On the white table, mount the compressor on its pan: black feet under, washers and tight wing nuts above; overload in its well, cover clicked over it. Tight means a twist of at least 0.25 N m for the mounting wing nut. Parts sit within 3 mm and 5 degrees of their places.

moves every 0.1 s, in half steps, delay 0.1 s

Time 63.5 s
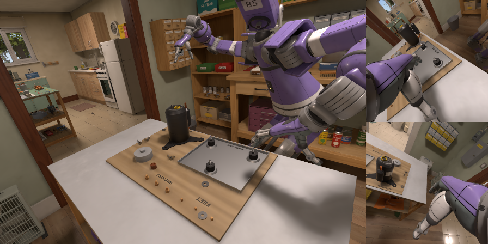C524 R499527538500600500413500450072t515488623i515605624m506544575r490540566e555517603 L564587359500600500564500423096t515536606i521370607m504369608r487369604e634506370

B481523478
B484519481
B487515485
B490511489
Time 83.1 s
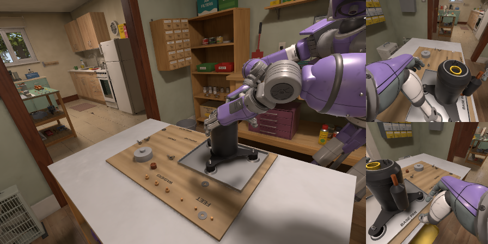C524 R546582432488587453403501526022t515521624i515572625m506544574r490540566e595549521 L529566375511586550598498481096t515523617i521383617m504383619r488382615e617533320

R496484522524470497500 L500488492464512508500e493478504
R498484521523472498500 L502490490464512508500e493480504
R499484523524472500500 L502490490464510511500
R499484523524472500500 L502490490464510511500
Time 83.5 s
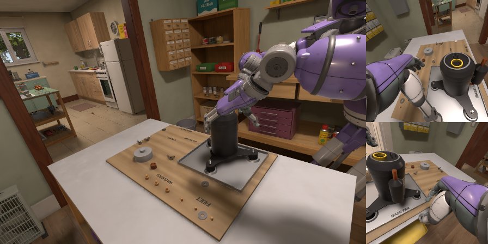C524 R546579437499595468400501505022t515521624i515572625m506544574r490540566e594541524 L529564372508597525596499473096t515523617i521383617m504383619r488382615e615529321

R499484523523472501500 L502490490466510513500
R499484523524472502500 L502492493474508510500
R501484521524472505500e500468506
R499484520524472505500
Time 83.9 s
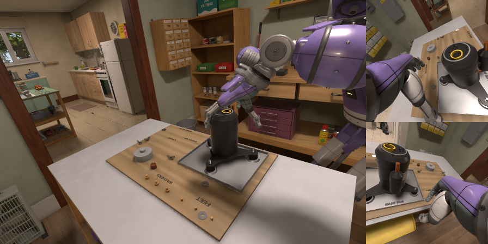C524 R546575443503599485401501484022t515521624i515572625m506544574r490540566e594535525 L529562369500600501594500467096t515523617i521383617m504383619r488382615e614526322

R499484520522472507500
R501490516517480504500
R500494508507490502500
R500500503
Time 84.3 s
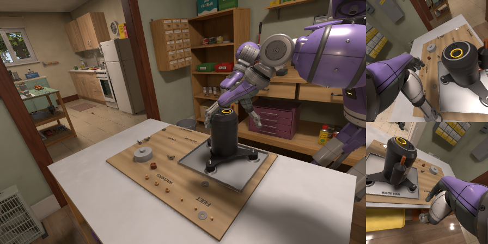C524 R546572447500600501406501466022t515521624i515572625m506544574r490540566e594530526 L529562369500600500594500467096t515523617i521383617m504383619r488382615e614526322

hold
hold
Li499501501m500502500
Lt500498502i498504503m500522502r500511503
Lt501494504i496507505m500555489r500546500
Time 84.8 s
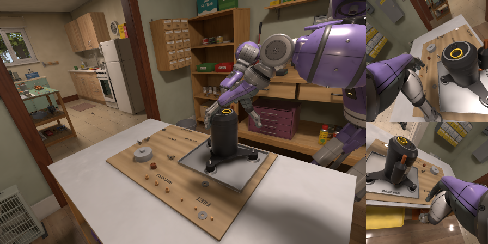C524 R546572448500600502406501465022t515521624i515572625m506544574r490540566e595530527 L529562369500600500594500467096t515523617i521383617m504383619r488382615e614526322

Lt501491505i495510505m502565466r501568478
Lt500491504m502546460r502559454
Lm502519469r501531458
Lr501508474
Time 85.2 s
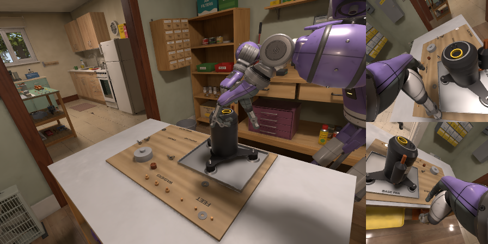C524 R546572448500600501406501465022t515521624i515572625m506544574r490540566e595530527 L529562369500600500594500467078t516515622i516393623m505452589r489452593e614526322

Lm500501494r501501490
Lr501500495
Ri500501501
Rt500496501i499506502
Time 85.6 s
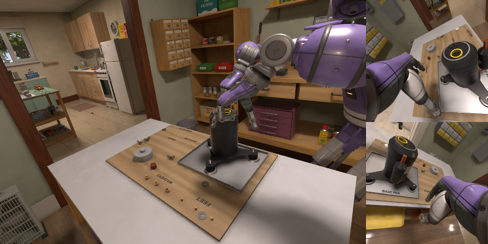C524 R546572448500600501406501465022t515521624i515572625m506544574r490540566e595530527 L529562369500600500594500467072t515512623i515394623m506456575r490460567e614526322

Rt500486502i499517502
Rt500475500i500526499
Rt500473498i501525497
Rt500481497
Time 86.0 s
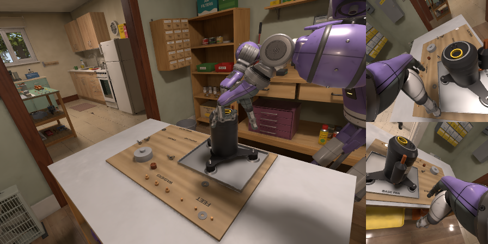C524 R546572448500600501406501465052t515502626i515595627m506544574r490540566e595530527 L529562369500600500594500467072t515512623i515394623m506456575r490460566e614526322

Ri500507498
hold
hold
hold
Rt500506501i500498501 L489516497499502499500t500493501i500508502
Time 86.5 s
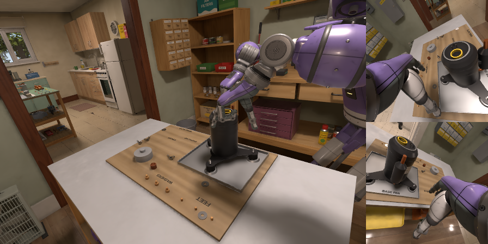C524 R546572448500600501406501465072t515488623i515606624m506544574r490540566e595530527 L529562369500600500594500467072t515512623i515394623m506456575r490460566e614526322

Rt500512502i500493502 L478534496499504499500t500487501i500515502
Rt500514500i500489501 L468550494500506500500t500486500i500517496
Rt500512496i500488501 L459560491500506500500t500488495i500513492
Rt500510491i500488495 L456566491500506500500t500488488i500511485
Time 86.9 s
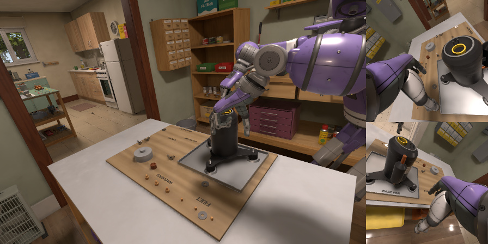C524 R546572448500600501406501465057t515499625i515598626m506544574r490540566e595530527 L525569368501600499593499464052t515500624i515409624m506456575r490460566e612529324

Rt501512484i500488488 L455568490501506501500t501488484i501511487
Rt501510486i501488483 L454570488500506503500t501490487i501510491
Rt501510491i501490488 L455568490499506501500i500503497e469524534
Rt500503497i501492494 L454572491499508501500t500497498i500503500e464526541
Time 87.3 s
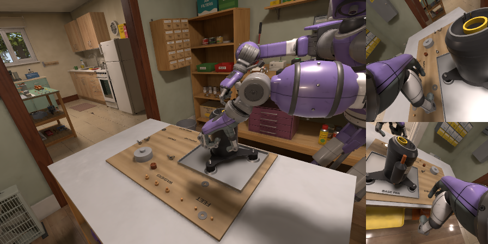C524 R546572448500600502406501465032t516515610i516580614m506544574r490540566e595530527 L515583366501600500592499460029t516484609i516425608m506456575r490460566e606535329

Rt500504499i500497498 L456568491500508500500i500501500
Rt499500499i500499499 L462566491500506500500t500494499i501506498m500500498r500500498
Rt500505499i501495499m500500499r500500499 L466556493500504503500t500498500i500501500m500500499r500500499
Rt501500500i500499500m500500501r500500501 L478548496t500496499i500504499
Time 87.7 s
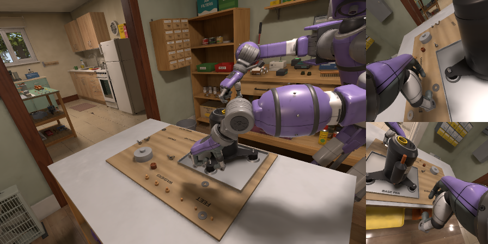C524 R546572448500600502406501465024t516520606i516574607m506544574r490540566e595530527 L506597364501600500589499455023t516480606i517428607m506456574r490460566e599541339

Rt501503500i501496499m500499500r500500499 L490534498t500500501i499498501m500500501r500500501
Rt500499500i499502500m500500501r500500501 L496516498i500498500
Ri500502501 Lt500501500
Rt500499500 Li500499500
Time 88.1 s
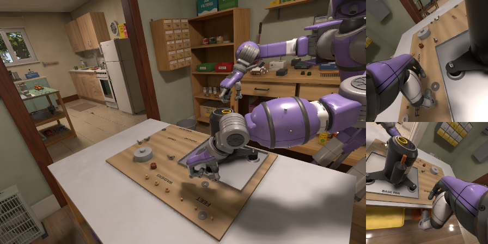C524 R546572448500600501406501465020t517522606i517570607m507543574r490540565e595530527 L503605363500600500589500454021t516478607i517428607m506456574r490460566e596545344

L500500500
L500504500
L504516504501502501500
L507530510503502506500
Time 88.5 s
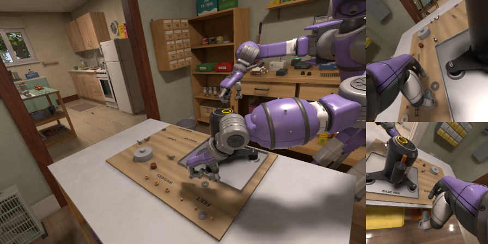C524 R546572448500600501406501465022t517521606i517573608m506544574r490540566e595530527 L503606363500600500589500454021t516478606i517427607m506456574r490460566e596545344

L504538507
L503536503
L501522501
hold
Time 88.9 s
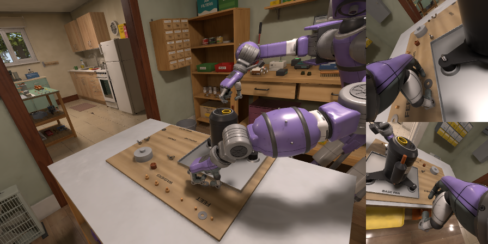C524 R546572448500600501406501465022t517521606i517573608m506544574r490540566e595530527 L504613365498600501589502454021t516478606i517427607m506456574r490460566e597549345

hold
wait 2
L499502499
hold
L500504500
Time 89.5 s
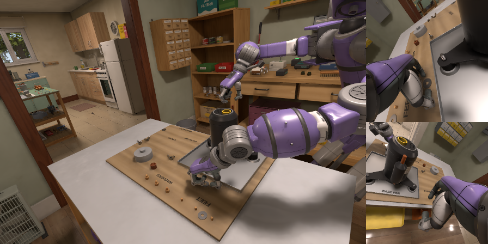C524 R546572448500600501406501465022t517521606i517573608m506544574r490540566e595530527 L504613365498600501589503454021t516478606i517427607m506456574r490460566e597550345

hold
L500506500
Lt501495501i500505501
L501504501t501489501i501511501
Lt501491501i501507501
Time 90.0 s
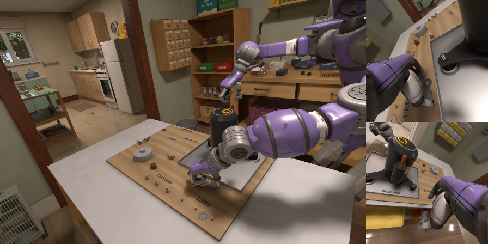C524 R546572448500600501406501465022t517521606i517573608m506544574r490540566e595530527 L504614365497600501589503454018t516476606i517430608m506456574r490460566e597550346

Lt500499499i500501499m500500499r500500499
Lt500499498i500501498m500500497r500500497
L500504500
Lt501499500m500500497r500500497
